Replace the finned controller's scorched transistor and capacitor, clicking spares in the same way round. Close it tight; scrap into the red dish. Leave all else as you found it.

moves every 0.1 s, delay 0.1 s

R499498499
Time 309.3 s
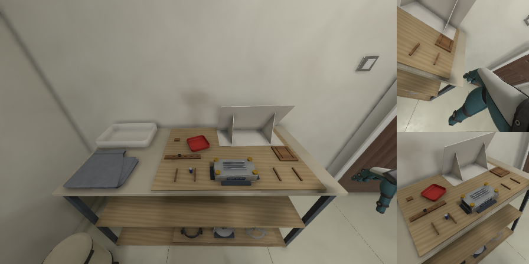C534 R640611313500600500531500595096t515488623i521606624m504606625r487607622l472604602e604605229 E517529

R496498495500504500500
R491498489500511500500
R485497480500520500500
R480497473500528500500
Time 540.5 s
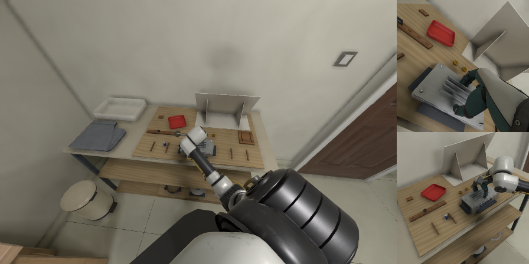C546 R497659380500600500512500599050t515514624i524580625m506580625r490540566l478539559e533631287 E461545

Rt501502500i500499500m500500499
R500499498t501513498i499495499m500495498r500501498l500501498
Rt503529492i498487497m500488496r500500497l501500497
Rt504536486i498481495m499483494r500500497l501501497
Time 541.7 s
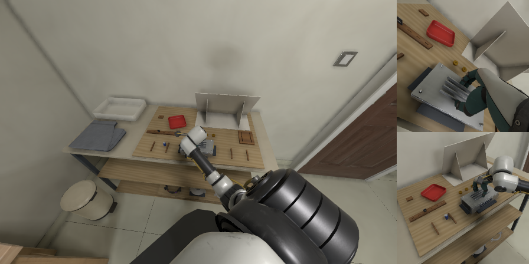C546 R497659380500600500512500599039t515522624i524576625m507576625r490541558l479541552e533630287 E461545

R499485499t503534488m499481494r499501499l500501499
R499484498t503533488i498481495m499482494
R500483498t503532489r500501499
R500485499t503531490i498482496r500502499
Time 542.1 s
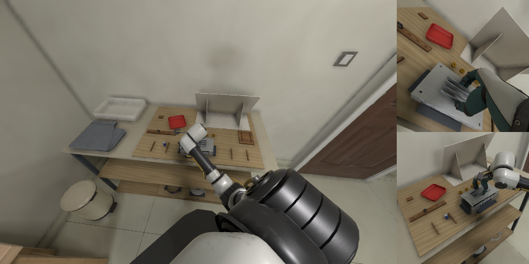C546 R497654379500600500512500599039t515522624i524575625m507576625r490542556l478542551e533630288 E461545

Rm499483495
Rt503532489
hold
hold
R510497502500498500500
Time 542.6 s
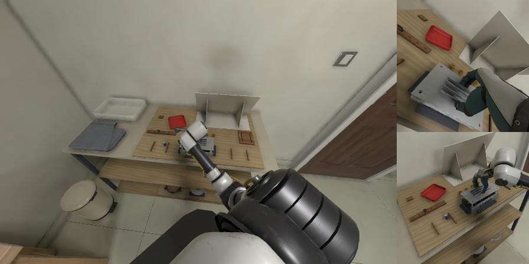C546 R497652380500600500512500599039t515521624i523575625m506575625r490543556l478542551e533630289 E461545

R522497506500496500500
R534498509500495500500
R538498509500494500500
R533498508500495500500
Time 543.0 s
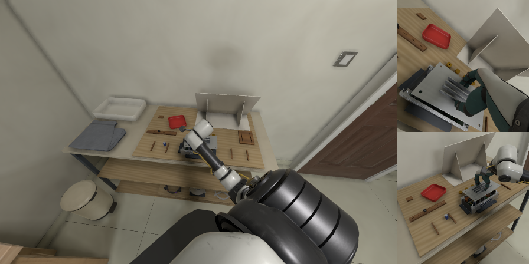C546 R505652382500600500508500600039t515521624i523575625m506575625r490543556l478542551e544627292 E461545

R523497505500496500500
R511497502
hold
hold
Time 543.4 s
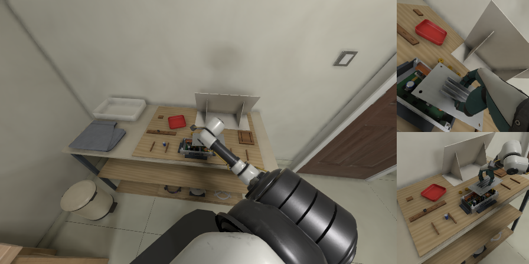C546 R514652384500600500502500600039t515521624i523575625m506575625r490543556l478542551e559621295 E461545

B500500499
B497502489
B492505472
R500497498501500500500 B488508455
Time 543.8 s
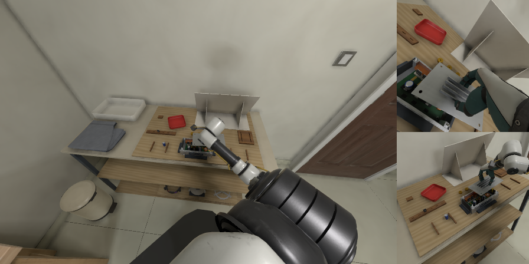C546 R515652384500600499502501600039t515521624i523575625m506575625r490543556l478542551e559621294 E461545

R501495496 B485510446
B485510448
B488508459
R498499501t502533489i499482496 B494504477
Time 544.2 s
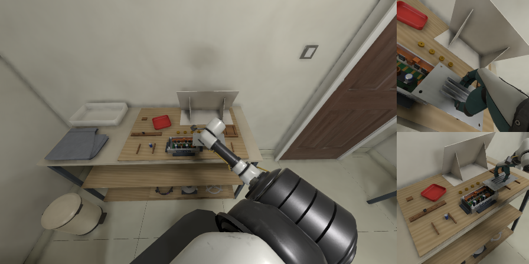C546 R515652384500600500502500600039t515521624i523575625m506575625r490543556l478542551e559621295 E461545

hold
hold
hold
Rt503532489
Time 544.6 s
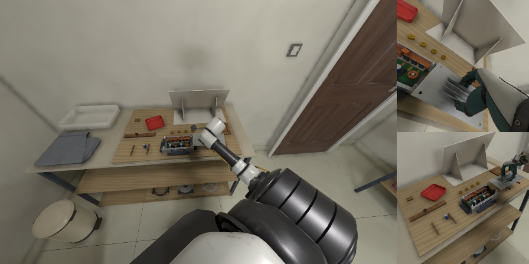C546 R515652385500600500502500600039t514522624i524575625m506576625r490543556l478542551e559621295 E461545

hold
hold
hold
hold
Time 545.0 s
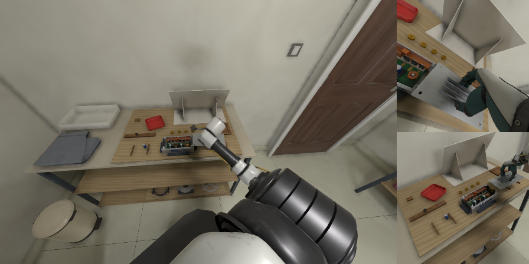C546 R515652385500600500502500600039t514522624i524575625m506576625r490543556l478542551e559621295 E461545

R512499504500498500500
R525501508500496500500
R540506511500494500500
R544513512500493500500t503531490
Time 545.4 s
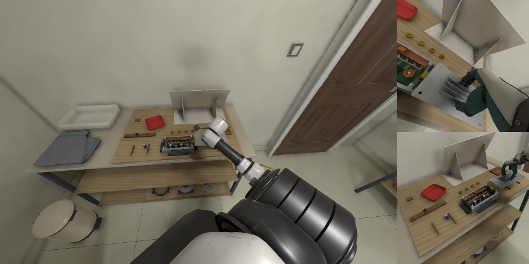C546 R520652386500600500499500600039t514522624i524575625m506576625r490543556l478542551e566617296 E461545

R533525509500495500500
R515535504
R501534500
R498524499
